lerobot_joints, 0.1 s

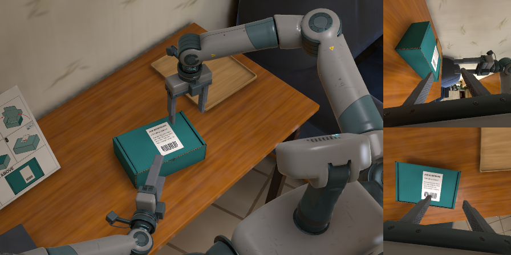R joints 105 20 -113 88 -75 73 63, 655 -82 182, 1 0 -100, 0 -100 0, 90. L joints 67 52 -117 136 129 54 -157, 525 79 154, 76 -65 -10, 13 0 99, 80. Torso joints 698. Base. Camera -268 496 1420, 54 -35 -77, -50 -87 5
{"right_j1.pos": 105.2, "right_j2.pos": 20.1, "right_j3.pos": -112.7, "right_j4.pos": 88.0, "right_j5.pos": -75.1, "right_j6.pos": 73.3, "right_j7.pos": 63.1, "right_grip.pos": 71, "left_j1.pos": 67.0, "left_j2.pos": 51.9, "left_j3.pos": -116.9, "left_j4.pos": 135.6, "left_j5.pos": 129.5, "left_j6.pos": 54.2, "left_j7.pos": -157.2, "left_grip.pos": 63, "t1.pos": 698.5, "forward.pos": 0.0, "left.pos": 0.0, "turn_left.pos": 0.0}

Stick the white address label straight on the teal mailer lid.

{"right_j1.pos": 105.8, "right_j2.pos": 21.3, "right_j3.pos": -112.5, "right_j4.pos": 87.5, "right_j5.pos": -74.5, "right_j6.pos": 74.5, "right_j7.pos": 61.3, "right_grip.pos": 71, "left_j1.pos": 67.0, "left_j2.pos": 51.9, "left_j3.pos": -116.9, "left_j4.pos": 135.6, "left_j5.pos": 129.5, "left_j6.pos": 54.2, "left_j7.pos": -157.2, "left_grip.pos": 63, "t1.pos": 698.4, "forward.pos": -0.1, "left.pos": 0.1, "turn_left.pos": 0.0}
